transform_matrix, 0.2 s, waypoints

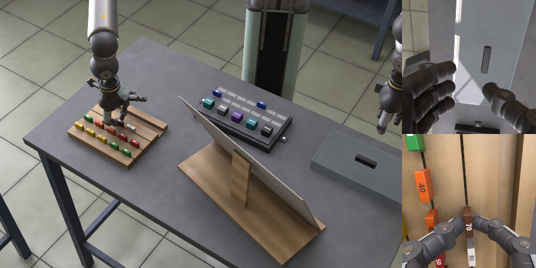R 516 -475 909, -7 2 -100, -89 46 8, 4, tips 0 -12 144, 23 101 130, 0 9 145, -23 101 130. L 587 277 1056, -6 3 -100, 89 -45 -7, 29, tips 0 24 145, 23 -23 147, 0 -23 147, -23 -23 147. Base. Camera 1553 -99 2075, -65 -8 -76, -11 99 -1
right matrix: -0.457 -0.886 -0.073 0.516 -0.889 0.457 0.023 -0.475 0.013 0.076 -0.997 0.909; gripper: 0.004; thumb: 0.000 -0.012 0.144; index: 0.023 0.101 0.130; middle: 0.000 0.009 0.145; ring: -0.023 0.101 0.130
left matrix: 0.451 0.890 -0.062 0.587 0.892 -0.450 0.034 0.277 0.002 -0.071 -0.997 1.056; gripper: 0.029; thumb: 0.000 0.024 0.145; index: 0.023 -0.023 0.147; middle: 0.000 -0.023 0.147; ring: -0.023 -0.023 0.147
base: 0.000 0.000 0.000

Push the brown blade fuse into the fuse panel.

right gripper: 0.000; thumb: 0.000 0.007 0.135; index: 0.023 0.095 0.135; middle: 0.000 -0.018 0.130; ring: -0.023 0.095 0.135
left matrix: 0.452 0.890 -0.062 0.587 0.892 -0.450 0.033 0.277 0.001 -0.071 -0.997 1.056; gripper: 0.030; thumb: 0.000 0.025 0.145
